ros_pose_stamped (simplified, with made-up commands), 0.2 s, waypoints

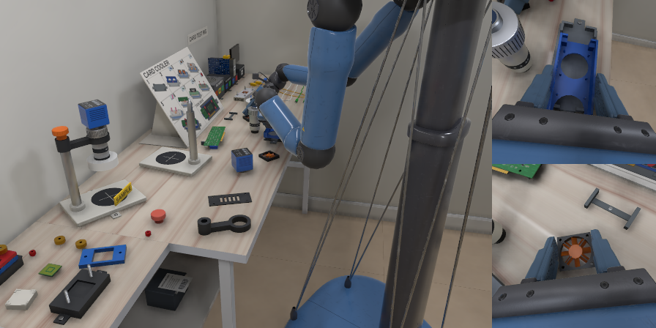R 668 -184 20, 28 67 -68, 92 -38 0, 49. L 469 -102 52, 32 -67 -67, -91 -42 0, 59. Base. Camera -420 1091 646, 59 -67 -45, -76 -65 -2
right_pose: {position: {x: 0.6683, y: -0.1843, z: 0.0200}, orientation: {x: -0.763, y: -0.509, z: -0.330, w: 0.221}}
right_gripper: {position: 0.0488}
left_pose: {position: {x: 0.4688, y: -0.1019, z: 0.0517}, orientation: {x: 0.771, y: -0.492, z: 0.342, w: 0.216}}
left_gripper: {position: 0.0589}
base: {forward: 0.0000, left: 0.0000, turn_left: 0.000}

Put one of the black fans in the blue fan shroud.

right_pose: {position: {x: 0.6683, y: -0.1842, z: 0.0197}, orientation: {x: -0.763, y: -0.509, z: -0.331, w: 0.221}}
right_gripper: {position: 0.0430}
left_pose: {position: {x: 0.4709, y: -0.1055, z: 0.0523}, orientation: {x: 0.771, y: -0.492, z: 0.342, w: 0.216}}
left_gripper: {position: 0.0532}
base: {forward: 0.0001, left: 0.0001, turn_left: 0.000}
